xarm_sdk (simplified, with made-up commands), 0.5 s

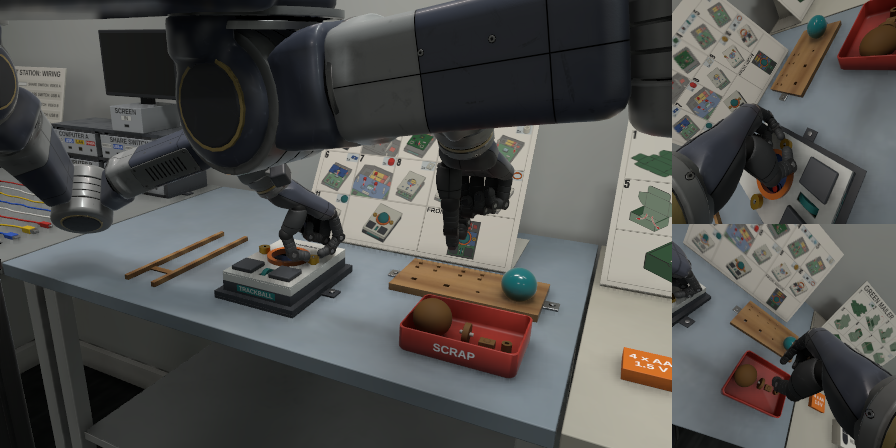R 370 -294 153, 0 0 -100, 100 0 0, 12, tips 15 28 124, 15 66 126, 6 44 74, -10 40 66, -21 39 59. L 426 -50 49, 0 0 -100, -83 56 0, 6, tips 20 -32 107, 18 -61 108, 6 -45 63, -10 -43 56, -22 -42 50. Base. Camera -270 -466 382, 83 45 -32, 48 -88 0
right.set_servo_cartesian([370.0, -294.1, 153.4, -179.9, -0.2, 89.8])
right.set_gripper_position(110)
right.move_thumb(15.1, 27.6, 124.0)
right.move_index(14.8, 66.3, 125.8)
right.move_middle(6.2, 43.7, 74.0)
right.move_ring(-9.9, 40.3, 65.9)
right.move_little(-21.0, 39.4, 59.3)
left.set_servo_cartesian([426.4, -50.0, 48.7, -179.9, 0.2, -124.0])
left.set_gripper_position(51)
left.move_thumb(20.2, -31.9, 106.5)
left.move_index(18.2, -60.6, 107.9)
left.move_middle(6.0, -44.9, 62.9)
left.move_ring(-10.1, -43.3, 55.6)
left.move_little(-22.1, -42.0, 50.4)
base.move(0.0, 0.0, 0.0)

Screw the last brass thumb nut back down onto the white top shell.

right.set_servo_cartesian([369.9, -294.0, 153.5, -179.9, -0.3, 89.8])
right.set_gripper_position(108)
right.move_thumb(15.2, 27.1, 124.0)
right.move_index(14.6, 66.0, 125.7)
right.move_middle(5.8, 43.4, 73.5)
right.move_ring(-9.9, 40.2, 65.7)
right.move_little(-20.7, 39.4, 59.3)
left.set_servo_cartesian([427.3, -50.2, 47.5, -180.0, -0.1, -130.4])
left.set_gripper_position(0)
left.move_thumb(16.4, -37.7, 103.8)
left.move_index(19.5, -53.7, 104.7)
left.move_middle(6.0, -44.1, 63.4)
left.move_ring(-10.2, -43.6, 55.6)
left.move_little(-21.5, -41.6, 50.6)
base.move(-0.2, 0.0, 0.0)
